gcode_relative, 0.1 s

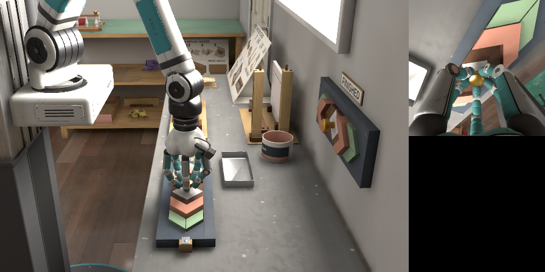R 403 -184 61, 0 0 -100, -95 32 0, 26, tips 0 -21 147, 20 -7 147, 12 17 147, -13 17 146, -20 -7 147. Base. Camera 436 -1163 622, 1 91 -41, 100 -1 0

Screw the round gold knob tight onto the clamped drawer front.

G91 G1 X-0.3 Y-0.3 Z-0.4 A0.0 B0.0 C1.1 S26.2
M100 (ring) -0.6 1.0 0.1
